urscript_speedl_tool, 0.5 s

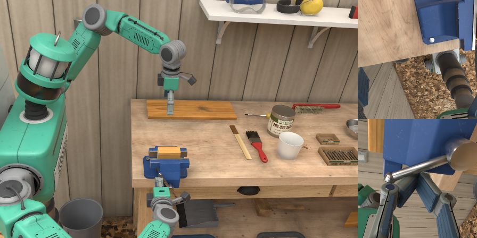R 9 883 983, -13 13 98, 1 99 -13, 0. L 25 712 1219, 0 100 0, 12 0 -99, 116. Base. Camera 964, 5 53 84, 100 -9 0

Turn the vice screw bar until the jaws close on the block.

speedl(in_tool([-0.011, 0.017, 0.004, -0.01, -0.02, 0.02]), a=5) # right
rq_move(255) # right
speedl(in_tool([0.000, 0.000, 0.000, 0.00, 0.00, 0.00]), a=5) # left
rq_move(0) # left
set_base([0.000, 0.000, 0.000])
